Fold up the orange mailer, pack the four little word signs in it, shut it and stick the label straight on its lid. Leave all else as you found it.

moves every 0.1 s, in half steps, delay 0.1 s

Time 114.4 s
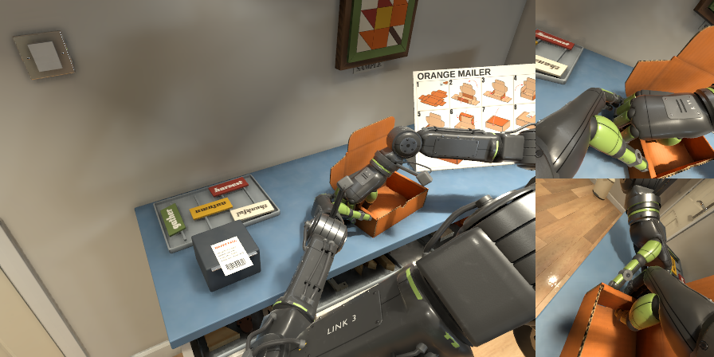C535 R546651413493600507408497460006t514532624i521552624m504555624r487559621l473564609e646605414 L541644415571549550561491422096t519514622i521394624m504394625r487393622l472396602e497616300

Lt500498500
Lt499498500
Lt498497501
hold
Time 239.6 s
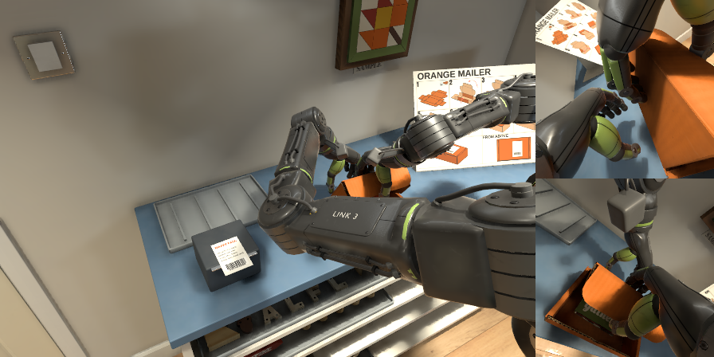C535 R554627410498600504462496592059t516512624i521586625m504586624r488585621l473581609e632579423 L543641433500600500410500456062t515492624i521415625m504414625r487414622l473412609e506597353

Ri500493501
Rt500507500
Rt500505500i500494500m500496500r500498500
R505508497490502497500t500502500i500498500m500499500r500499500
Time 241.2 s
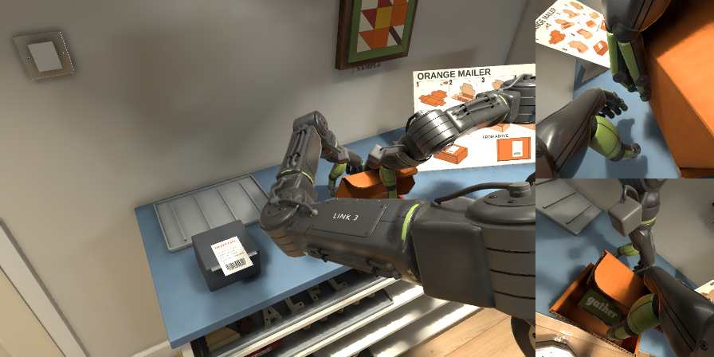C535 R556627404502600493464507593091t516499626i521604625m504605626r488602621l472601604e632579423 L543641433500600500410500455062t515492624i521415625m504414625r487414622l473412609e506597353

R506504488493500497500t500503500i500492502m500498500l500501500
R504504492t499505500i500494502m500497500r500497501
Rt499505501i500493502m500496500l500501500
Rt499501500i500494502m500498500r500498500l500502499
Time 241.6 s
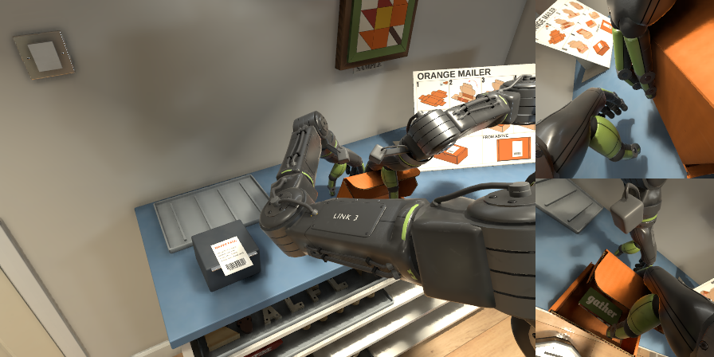C535 R557627403503600492464509593086t516502626i521603625m504604625r488601622l472602603e632580422 L543641433500600500410500455062t515492624i521415625m504414625r487414622l473412609e506597353

Rt500498500i500495501m500499500r500499500
Rt500497499i500496501
Rt500497499i500497501m501500500 L492492496496496498500t500508500i500492500m500492500r500492500l500493498
Rt500498500 L462470488482482488500t500519499i500484500m500480500r500480500l500488495
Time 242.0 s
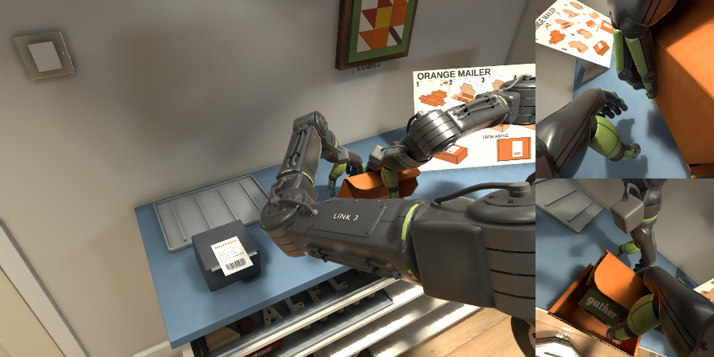C535 R557627403503600492464509593089t515498625i521602625m504603625r488601622l472604603e632580422 L543641433501600499411500455066t515494624i521413625m504412625r487412622l473410609e505597352

Rt500498500 L436454479471466479500t500519499i500484500l500488495
Ri500498500r500501500 L429454472467458474500r500489499l499490495
L437466466470456472500i500495499m500497500
Rt500502500i500497501 L446476462476454470500e462502449
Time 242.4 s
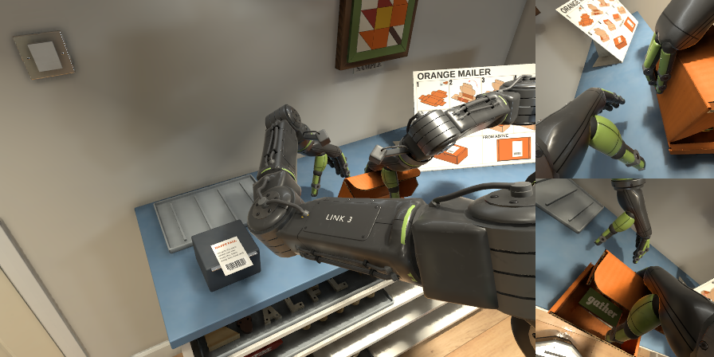C535 R557627403503600491464509593093t515495624i521603625m504604625r488602622l472604603e632580422 L530633427522596480428502431096t515512623i521396625m504394625r487394622l472396603e499594348

L452484460481454469500r500499500
L454486459482454471500
Rt500500501 L456488458482452471500
Rt500499500i500498501 L456488455481452469500
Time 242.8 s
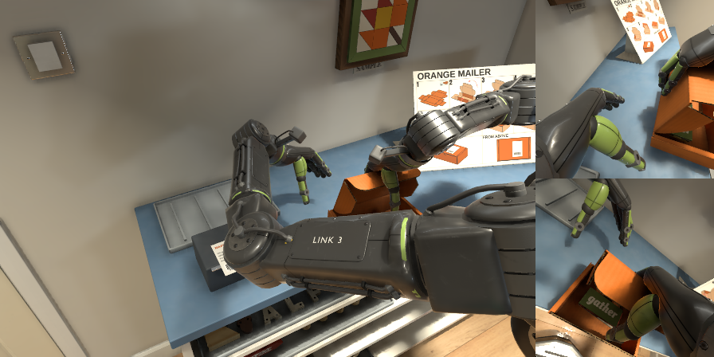C535 R557627403503600491464509593092t515496625i521603625m504604625r488602622l472604603e632580422 L520629418549585481457504410096t515512623i521394624m504394626r487393622l472395602e491597333

Rm499500500 L462492453483452468500
Rt501505501i500493502m499498500r500499500 L481502445488452469500
Rt501507501 L503512434495452469500
Rt501505501i500495501 L520518427500450468500
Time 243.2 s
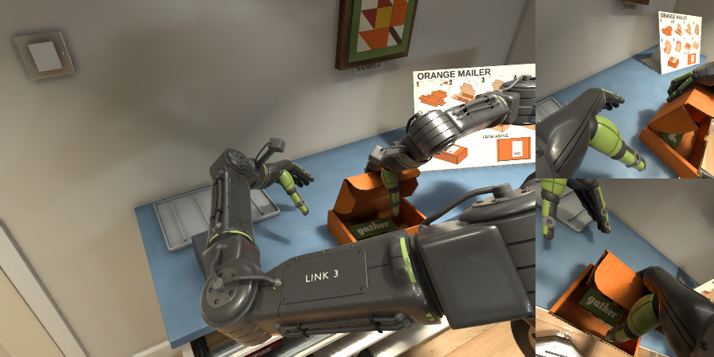C535 R556627403503600491464509593090t515498625i521602625m504603625r488601621l472604603e632580422 L516629407572570496493502400096t515512623i521394624m504394626r487393622l472395602e487601310

Rt500501500i500497501r500499500 L527522424501450467500e498494362
Rt500499500m501500500 L531524422503450469500
Rt499498499i500498500 L526520433500456473500
Rt499499500i501499500m500501500 L517512461500474483500
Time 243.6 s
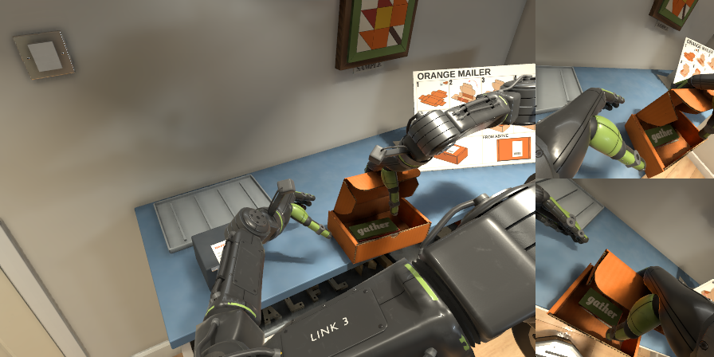C535 R556627403503600491464509593090t516497625i521602625m504603625r488601621l472604603e632580422 L522633392582552525529501404096t515512623i521394624m504394626r487393622l472395602e487597283

Rt500499500
hold
hold
hold
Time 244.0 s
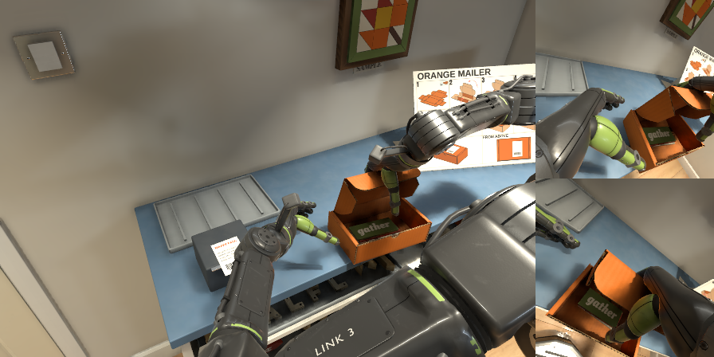C535 R556627403503600491464509593092t515495624i521601626m504603625r488600621l472604603e632580422 L522634391582550528532500405096t515512623i521394624m504394626r487393622l472395602e487597281

hold
Lt500501499i500497499m500499499
Lt500508496i500490495m500494496r500497499
Lt499516492i499485491m500489493r500491495l500494496
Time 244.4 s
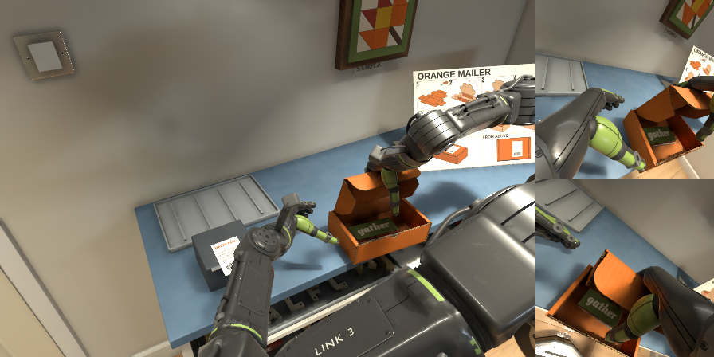C535 R556627403503600491464509593092t515495624i521601626m504603625r488600621l472604603e632580422 L522634391582550528532500405096t515514622i521391623m504392624r487392621l472395602e487597281

Lt501520488i500481487m500481488r500482488l499487490
Lt500515488i500483486m500482487r500481486l499485487
Lt499508492r500488490l498487486
Lt500504495r500493494
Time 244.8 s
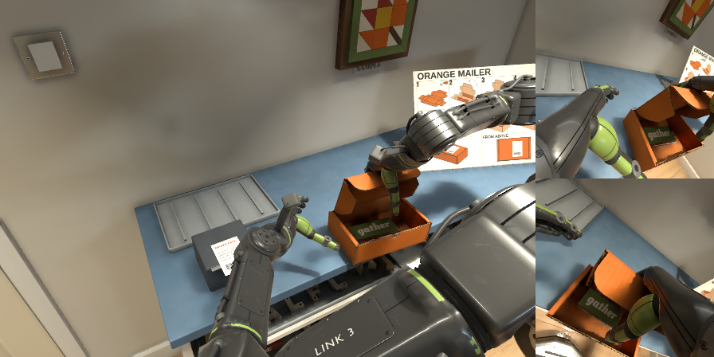C535 R556627403503600491464509593092t515495624i521601626m504603625r488600621l472604603e632580422 L522634391582550528532500405096t515535608i521372609m503371610r487372607l471380590e487597281

Ll499495494
hold
L513514498
L530534498
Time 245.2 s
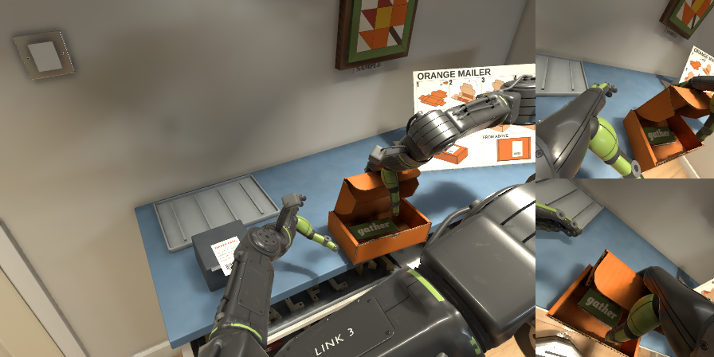C535 R556627403503600491464509593092t515495624i521601626m504603625r488600621l472604603e632580422 L523635391582550528532500405096t515536607i521370607m503370609r487369605l470376585e488598281

L544544501
L549540504
L554532511
Rt500501500i500501500 L559522517
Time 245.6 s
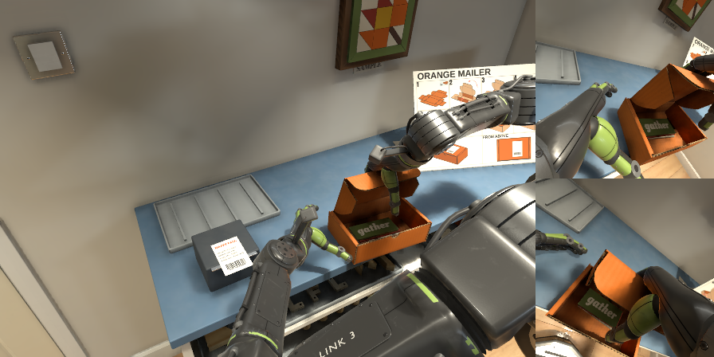C535 R556627403503600491464509593092t515495624i521601626m504603625r488600621l472604603e632580422 L533644392582550528532500405096t515536607i521370607m503370609r487369605l470376585e491604283

L544510513
L519502506
hold
hold
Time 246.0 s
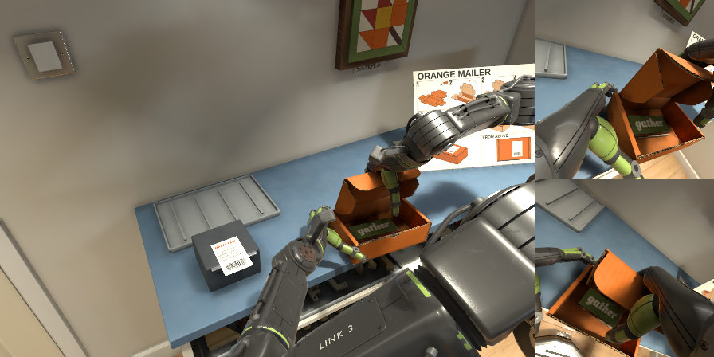C535 R557628403504600491464510593092t515495624i521602625m504603625r488600621l472604603e632580422 L538646394582550528532500405096t515536607i521370607m503370609r487369605l470376585e491605286

Rm500501500
L502498499
hold
L502500499
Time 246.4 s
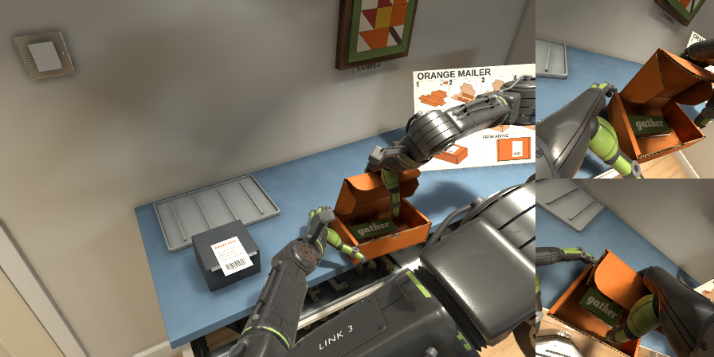C535 R557628403504599491464510593093t515495624i521603625m504604625r488600621l472604603e632580422 L538646394582550528532500405096t515536607i521370607m503370609r487369605l470376585e491605286

hold
hold
R503502500 L503498500t500498502i500503502m501503502r500503503l501503503
R501504502 L506498501500498500500t500491508i500513510m501512510r500513510l502511511
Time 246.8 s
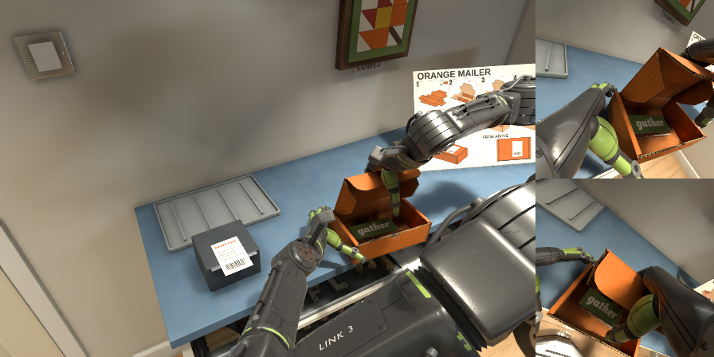C535 R557628403504599491464510593093t515495624i521602625m504604625r488600621l472604603e632580422 L538646394582550528532500405096t515536607i521371608m504371609r487370605l470377586e491605286

R501504502 L506500501t500488510m500512510r500513510l502512511
R503504500 L506500501t500489508i500504504m500512509r500513509l501511509
Lt500500501i500501500r500506504l500499500
Lt500500498i500505502m500500498r500501500
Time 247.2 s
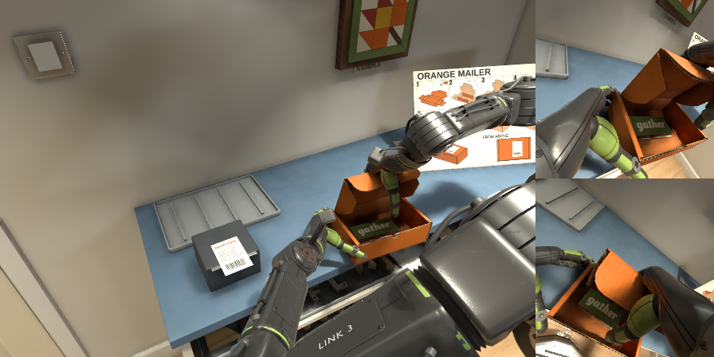C535 R557629403504600491464510593093t515495624i521602625m504604625r488600621l472604603e632580422 L538646395582550529534500406096t515527615i521377614m504382620r487383616l473392600e491605286

Li500506503r501501500
R502500499 Lt500495502i500508505m500503501r501502501l499500500
Lt500496503i500508505m500505503r500501500l499502501
Lt501496502r500501500
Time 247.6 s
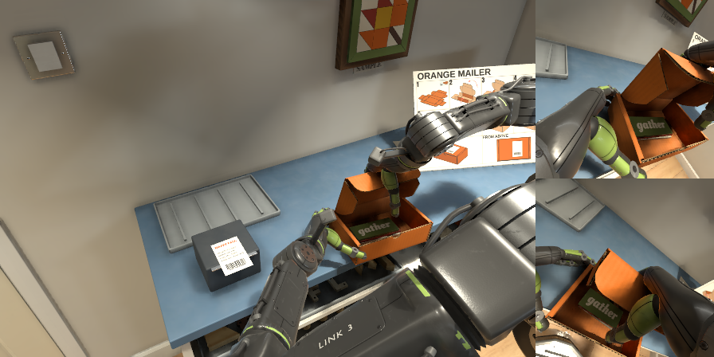C535 R557629403504600491464510593093t515495624i521602625m504604625r488600621l472604603e632580422 L538646395582550529534500406096t514525616i521381616m504383619r488384616l472392600e491605287

Lr500501500
Lt500496502i500507504r500499500
Li500509504
R500500503 L506500501t500496502m500504501r500501500
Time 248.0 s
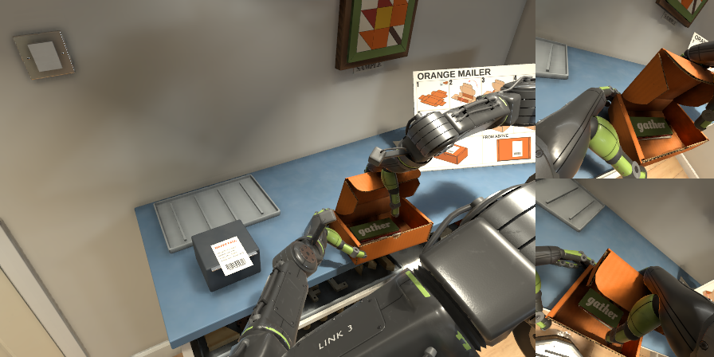C535 R557629403504599491464510593093t515495624i521602625m504604625r488600621l472604603e632580422 L538646395582550530534501406096t514522617i521380616m504384620r488384616l472394601e491605286

R497500510500498500500 L506500505498500501500t501495502i500510505r500502501
R495498518500496500500 L504500512500496500500
R491498526500494500500 L500500517500494500500t500493502i500510504m499505501
R489498530500494500500 L496500522498494501500t499492503i500511505r500501501
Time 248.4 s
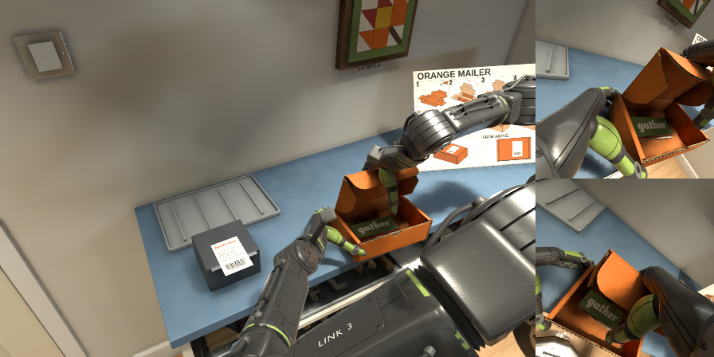C535 R555629407504600491461510591093t515495624i521602626m504604625r488600621l472604603e633580423 L538646397581550532536501407096t515522617i521381617m505384620r488385617l472394601e491606288

R487498531500494500500 L496500525498492501500
R489498530500492500500 L496500525500492500500t499491503i500512504m500505501r500502501
R491496526500494500500 L498500521499494498500t500489504i500512505r500503501e499504516
R494496519500496500500 L499498516500496500500t500488504m500506501e499502513
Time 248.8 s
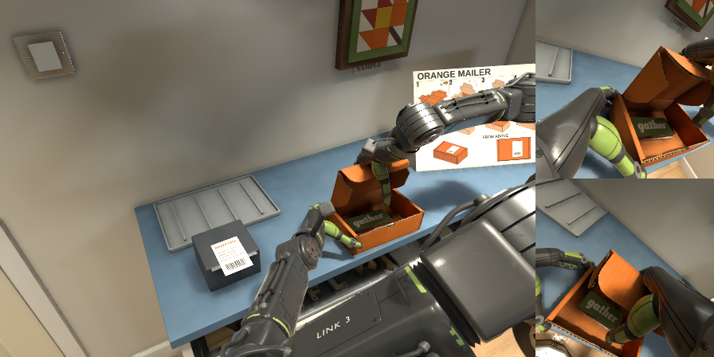C535 R553628413505599491456510589093t515495624i521602626m504604625r488600621l472604603e635579424 L536646403579550536541500409096t514522617i521383617m505385620r488386618l472394601e490606292

R496498512 L499500508498496501500t500487505i500511505e502504506
R499498506 Lt500486505i500513505
R501498502500500500500 L503500500t500484505m499507501
R502498499 L503498500500500500500
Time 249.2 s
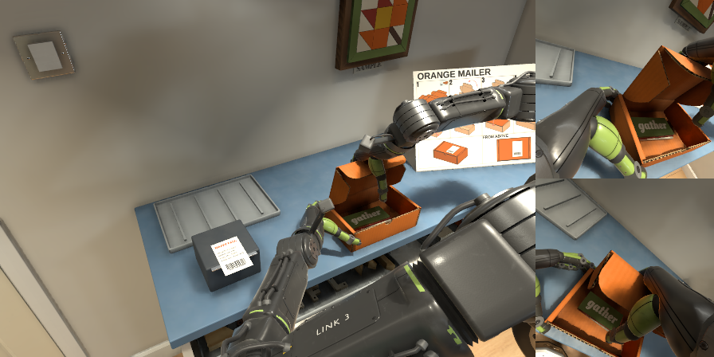C535 R552628415505599491455510588093t515495624i521602626m504604625r488600621l472604603e635578424 L536646404578550537543500410096t514522618i522384617m505385620r488388618l472394601e490607293

Lt501482506i499513505r500502501
hold
R503494500t500504501i500499500m500499500r500499500 Lt501480506i499514505m499508502
R507474503496506498500t500515502i500493502m500496501r500498500
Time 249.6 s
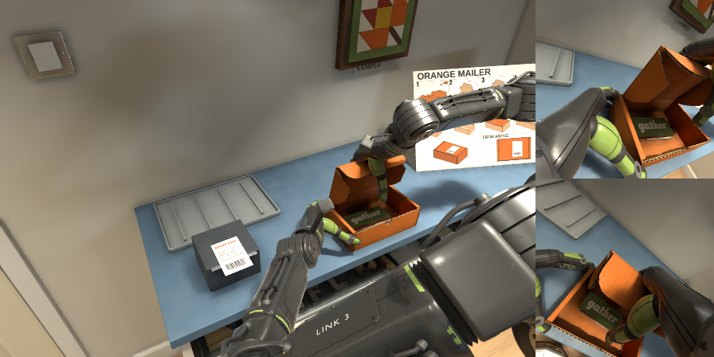C535 R552628415505599491455510588092t515496624i521601626m504604625r488600621l472604603e635578424 L536646404578550537543500410096t514522618i521384617m505385620r487388618l472394601e490607293

R511452505489510495500t501529502i499486503m500492501r500496501l500499501e496470505 Lt500478506i499515505m499509502r501503501
R507438507484508492500t502537498i499482502m500490500r500494501l500498501 Lt500477507
R502436506480502489500t501525498i499482502m500492500
R497440507479500491500t501523491i500472496m500480498l500501500 Lt500475507i499516506m499510502
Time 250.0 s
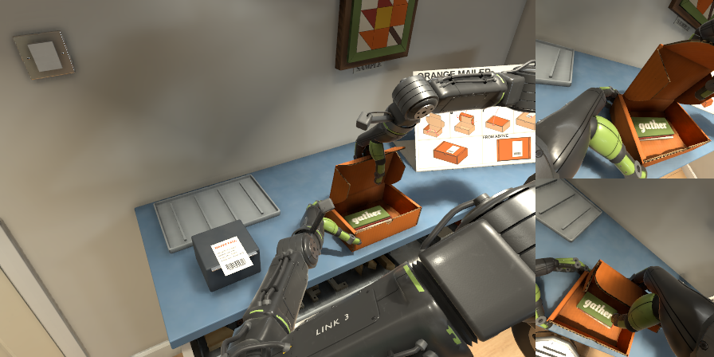C535 R553617416509598480460522589045t516531625i520588628m504593626r488594622l472602604e634572425 L536646404578550537543500410096t514522618i521385618m505385620r488390619l472394601e491607293

R497448507480500492500t499506496i501480496m500484499 Lt501473507
R497462507485500493500t498494500i501490496m500490499
R497478507492500496500t498495503i500492498m500490500r500501499l500499501
R496488512t499496502i500495499m500493500l500499501
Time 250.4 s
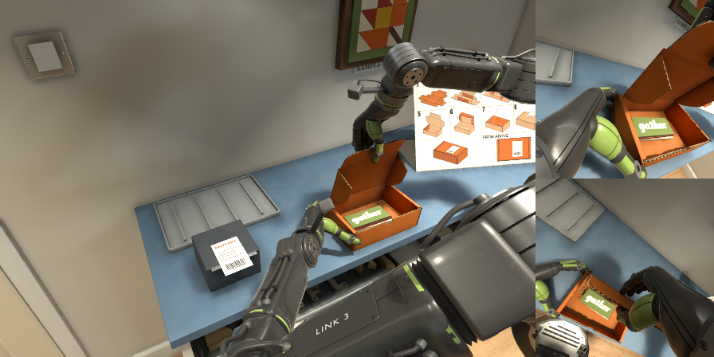C535 R552609417514594470461534586026t515532623i521571625m504576625r488594622l472602604e631568424 L536646404578550537543500410096t514522618i521384618m505385620r488390619l472394601e490607293

R497492517t500498501i500497500m500496500 L502500499
R498494511t500498500r500499500
Rt500497500r500499500l500499500
Ri500501500
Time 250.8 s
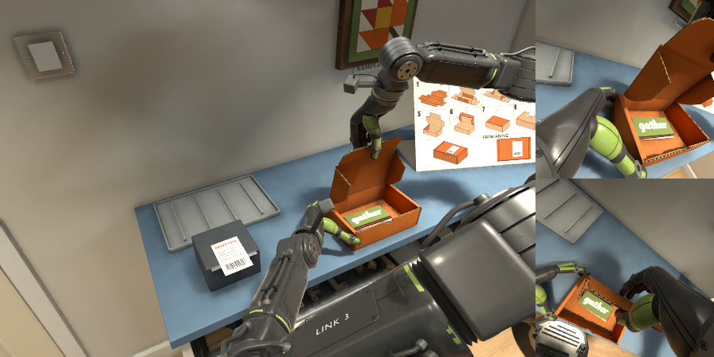C535 R551608420514594469462534586026t515529623i521569625m504572625r488594622l472599605e630567424 L536646404578550537543500410096t515522618i521384618m505385620r488390619l472393601e490607293

Rt500498500l500499501
Rl499499501 Lm499511502r500502501
Rm500501500
Rl500501500
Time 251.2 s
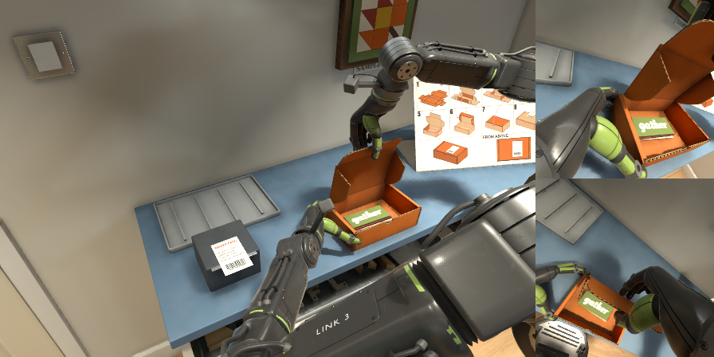C535 R551608420514594470462534586029t515527624i521570625m504572625r488594622l472595607e630567424 L536646404578550537543501410096t515521618i521384618m505385620r488391620l472393601e490607293

R503498498502498503500t501502500l500499500
R507492495522496511500t501506499i500497500m500499500r500499500
R510486490544492521500t501510498i500495499m500497500r500498500l500497501
R512482486554490525500t501510498i500495499l500493502
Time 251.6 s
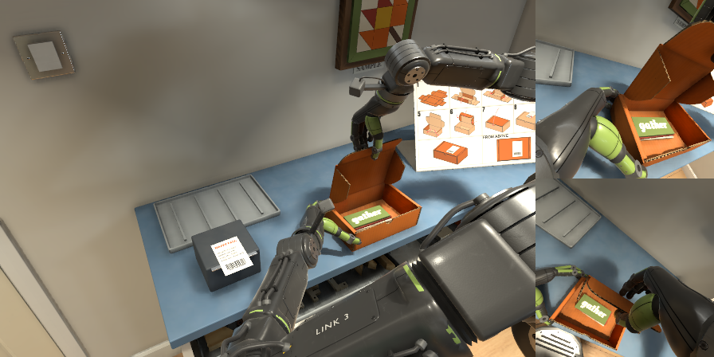C535 R552607419507599486457516589022t516532623i521567625m504571625r488593621l472594607e634567425 L536646404578550537543501410096t515521618i522384618m505385620r488391620l472393600e490607293

R511484488557490526500r500498500e522484507
R509486489554492525500t500504499i500498500m500498500r500498500l500495502 Lt499475506r500502501
R507490493533494516500t500503499i500498500r500498500
Rm500498500r500498500
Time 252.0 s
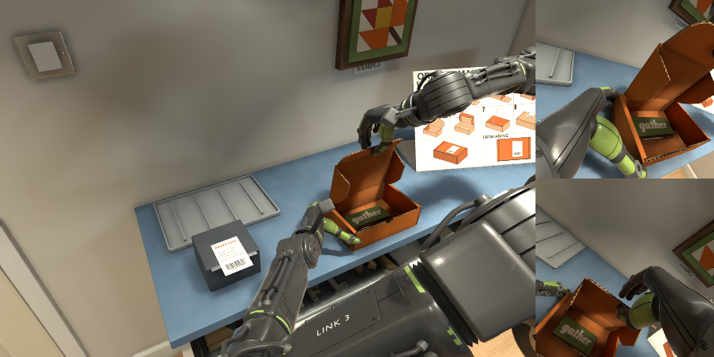C535 R553604418490597522452476584012t516539621i521564624m504569625r488590621l472587610e637565426 L536646404578550537543501410096t515521618i522384618m505385620r488391620l472393600e490607293

Rt500502500i500498500r500498500l501501500
R502498499500500500500t500502500m500499500r500498500 L502498499500500500500r501500500
R503498498501500502500t500502500m500499500r500498500
R503496498509498506500t500503500i500498500m500498500r500498500l500502499
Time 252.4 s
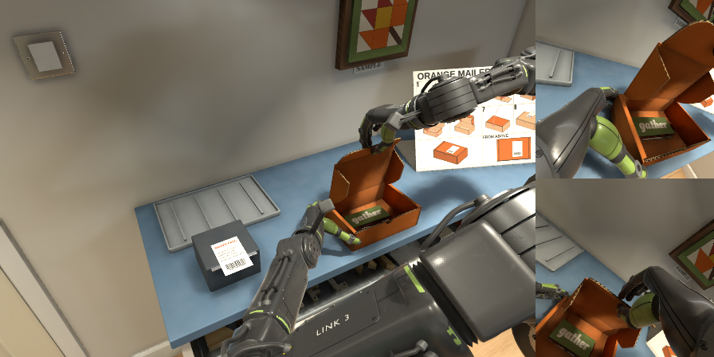C535 R553604418490597522452475584009t516540621i521562624m504567625r488588621l473588609e637565426 L536646404578550537543501410096t515521618i521384618m505385620r488391620l472393600e490607293

R506494498519498509500t500503499r500498500 Lt498476506m499512502r500501501
R505496497515498507500t500503499m500498499r500498500
R503496498t500503499i500498499m500498499 Lr501500500
Rr500498500l499503499 Lr501498499
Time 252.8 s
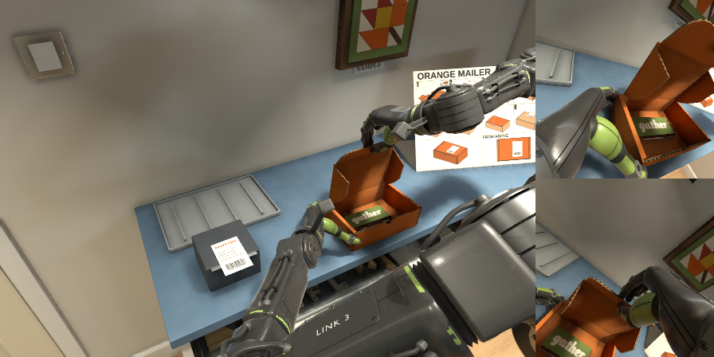C535 R553603418485594531452466581005t516542621i521560624m504565624r488586621l473587610e637565426 L536646404578550537543501410096t514521618i521384618m505385620r488391620l472392600e490607293

Rm500499500
Rr500498500 Lt498477506r501500500
Lr500502501
Rr500498500
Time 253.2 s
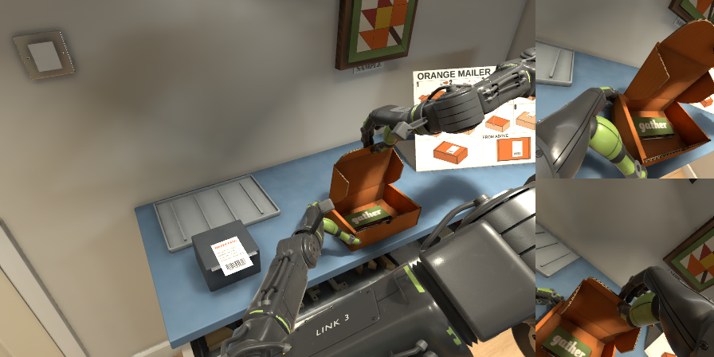C535 R553603418485594531452466581004t516542621i521560623m504564624r488584621l473587610e637565426 L536646404578550537543501410096t514521618i521384618m505385620r488390620l472392600e490607293

Ri500499500 Lr500501500
Rr500498500 Lr501499499
hold
Rt500503499r500498500 Lr501503501
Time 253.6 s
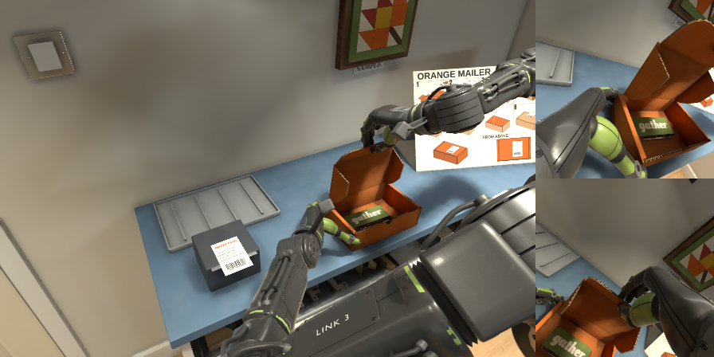C535 R553603418485594531452466581005t516542621i521560624m504564624r488582621l473587610e637565426 L536646404578550537543501410096t514521618i521384618m505385620r488390619l472392600e490607293

R501498502503502500500
R502500499511504505500
R506506488524502510500r500498500
R511514480533500516500m500499500 Lr500501501
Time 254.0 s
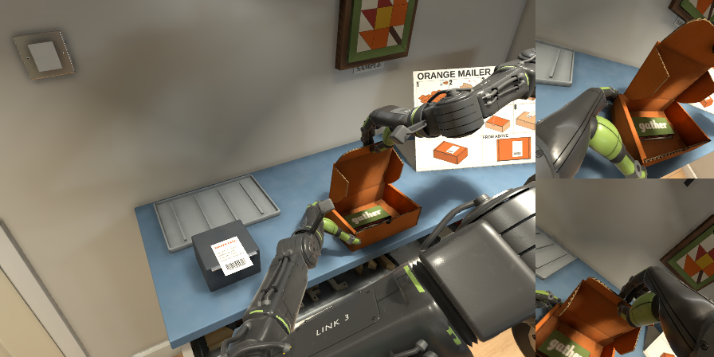C535 R553603419483592536454460580004t516543621i521560624m504564624r488580622l473587610e636565426 L536646404578550537543501410096t514521618i521384618m505385620r488391620l472392600e490607293

R511516480536500516500e475512493
R510518483536500516500r500498500 Lt498478506i499517506r501500500
R510520486538500515500 Lr500498499
R508522487536500516500i499498500
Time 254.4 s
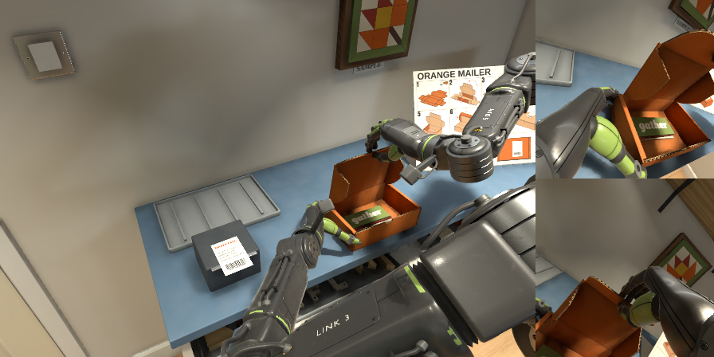C535 R554607415472574562462433563003t516544621i521560624m504563624r488578622l473587610e630570424 L536646404578550537543501410096t514521618i521384618m505385620r488390620l472392600e490607293

R505524489536500516500r500498500e497582485 Lr500501500
R504526492535500515500e521616481 Lt499478506r501503501
R508528494535500515500i500497499e523602477
R508522497532500514500r499498500e513566481
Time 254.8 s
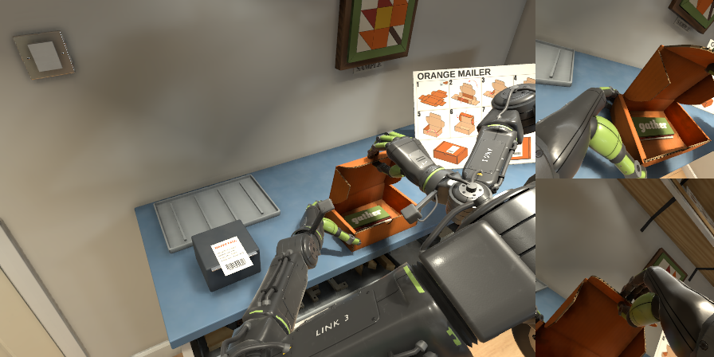C535 R555610413464551578471415543003t516544621i520561624m504563624r488576622l473588610e631588420 L536646404578550537543501410096t514521618i521384618m504385620r488391620l472392600e490607293

R504514499t500501500i500496499e506534488
R501506502506500501500 Lm499513503r500501500
R502502503r500498500
hold
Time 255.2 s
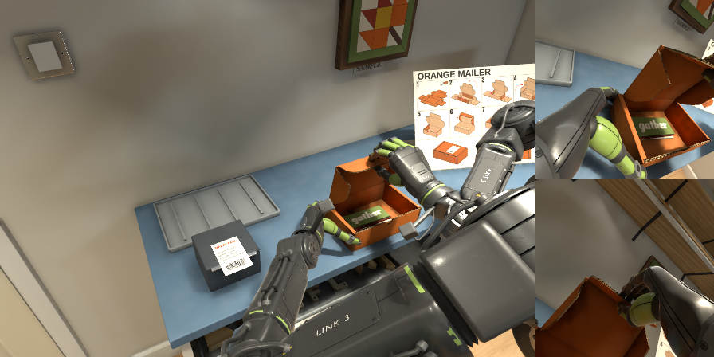C535 R555611413462543582474410536003t516544621i520561624m504563624r487574622l473588610e632592418 L536646404578550537543501410096t514521618i521384618m504385620r488391620l472392600e490607293

Rm500499500 Lr500503501
R503502500495504503500t500501500i500498500l500501500e504514495
R503500498491506511500t500499500i500501500m500501500r500501500e508534487
R504502495490506510500t500497500i500502500m500503500r500504500l500502499e511538485 Lr501501500
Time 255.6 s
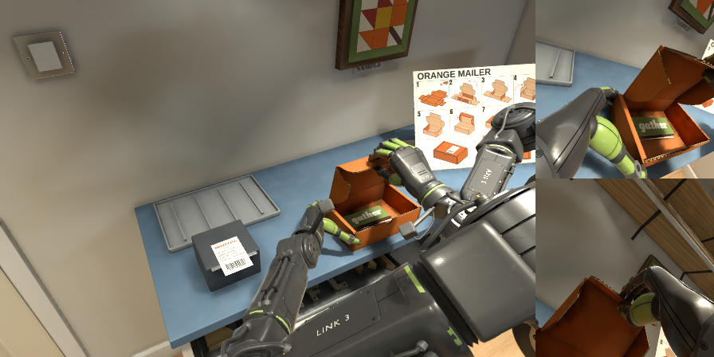C535 R555611413462544581479410539003t516543621i521561625m504562624r487573622l473589609e632595417 L536646404578550538543501410096t514522618i521384618m504385620r488392620l472392600e490607293

R505508494492504503500t500495500i500504500m500505500r500506500l500504499
R505510494494502499500t499484502i500512500m500512501r500512500l500510496e510524490
R504512495496500498500t499474503i500522500m500519501r500516500l500512495e513526491 Lt498479506r500502501
R505514497495500496500t499476502i500522499m500516501r500510500e513524491
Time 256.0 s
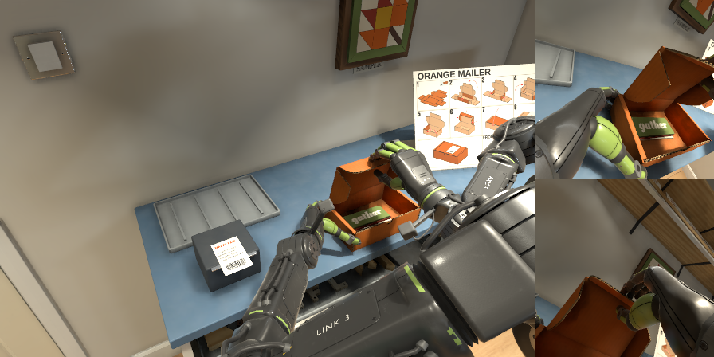C535 R556614412463548580480412544033t515528623i521576625m504576625r487586622l473598606e635601415 L536646404578550538543501410096t514522618i521384618m504385620r488392620l472392600e490607293

R505512494493500497500t500484501m500510500r500501500l500503499e511520492
R505510494492500499500i501500500m500504500r500494500l500498501e513520491 Lr501500500
R504510495492500496500t500497500i500495501r500494500l500495502e513520491
R503508498491500494500t500498500i500494501l500494503e507510495
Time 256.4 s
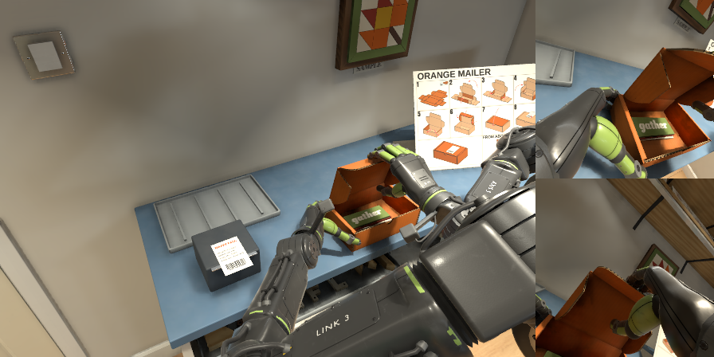C535 R556616411464553577478415548060t515512624i521586625m504587625r487585622l473599605e637605413 L536646404578550538543501410096t514522618i521384618m504385621r488391620l472392600e490607293

R503508498489500495500l499495502e501498502
R505504497487500495500i500496500m500499500r500498500l500492503e498494504
R504500495483500493500i500495500l500494502
R503488498474500487500r500497500l501493501
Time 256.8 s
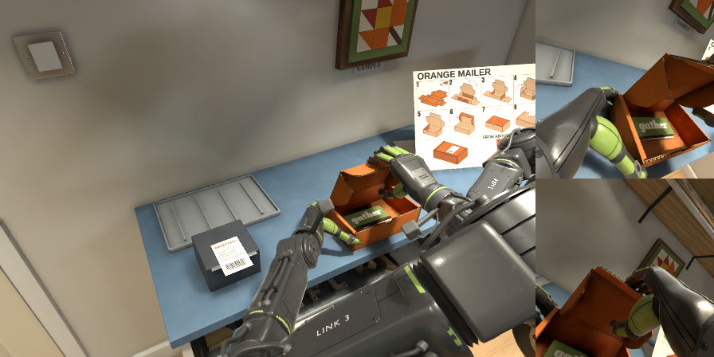C535 R557617410467562571474421556060t515511624i521586625m504587625r487584622l472590609e637605413 L536646404578550538543501410096t514522618i521384618m504385621r488391620l472392600e490607293

R503474500460500482500i500495500m500498500
R501462502449500477500i500495500r500499500e489482508
R500454503446500475500m500497500r500501500
R498458504452498477500i500499500
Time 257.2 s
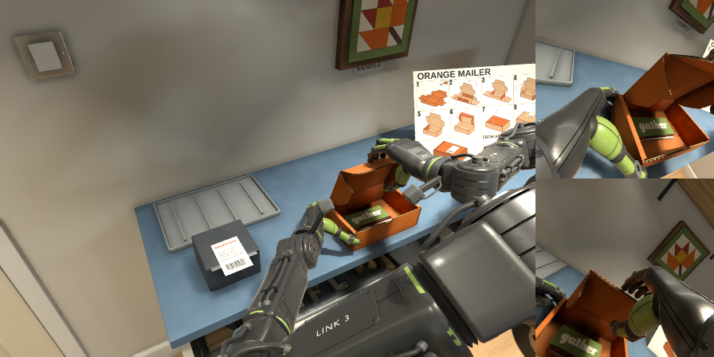C535 R557612409479587545464450579057t515511624i521581625m504585625r487582622l473585609e635602414 L536646404578550538543501410096t514522618i521384618m504385621r488391620l472392600e490607293

R497468510459498480500i500502500e483444524
R496476512463500482500e486420536
R495476521463502482500e492426530
R490480527456502479500e493438522
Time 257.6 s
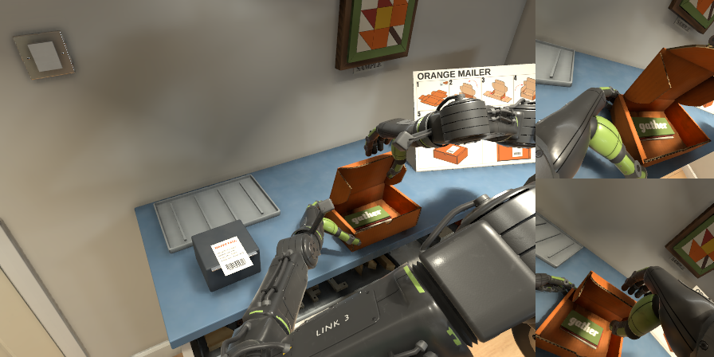C535 R556607411492598518458481589057t515511624i521582625m504583625r487583622l473585609e632589420 L536646404578550537543501410096t514522618i521384618m504385621r488391620l472392600e490607292

R485484535451500479500e493438517
R485494538451500479500e496442515
R485502538455500481500e495448511
R487508534461500483500e489458505
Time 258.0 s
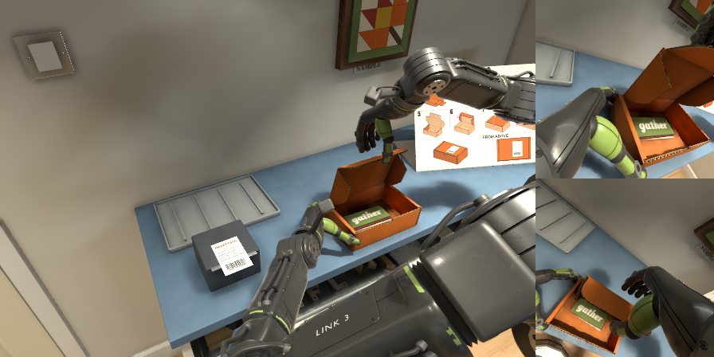C535 R553606418508598482459520589057t515510624i521582625m504583625r487583622l473585609e631577423 L536646404578550537543501410096t514522618i521384618m504385621r488391620l472392600e490607293

R492508523473500490500e488476501
R497504510488500496500e496488501
Re497498500 Lt499480506m500513502r500501501
Rt500501500
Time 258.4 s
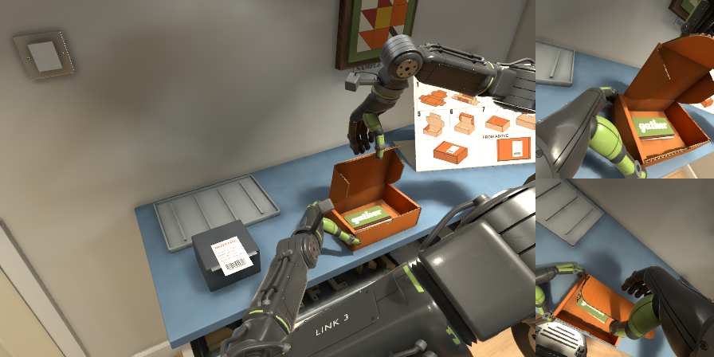C535 R551607421514594470460533585058t515510624i521582625m504583625r487583622l473585609e630573423 L536646404578550538543501410096t514522618i521384618m504385621r488391620l472392600e490607292

Lr500499500
R505496497 Lr500497499
R508492490e502486503
R509482489e503476505 L504498499
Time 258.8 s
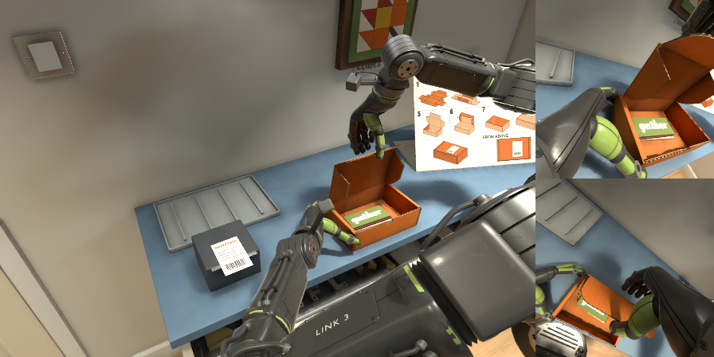C535 R552607420513595470460533586057t515511624i521582625m504583625r487583622l473585609e630572423 L536646404578550537543501410096t514522618i521384618m505386621r488389620l472392600e490607292

R504472495e501464504 Li499516505r500501500
R499474508e498454504
R493482522e497460502 Lm499512502r500503501
R490492527
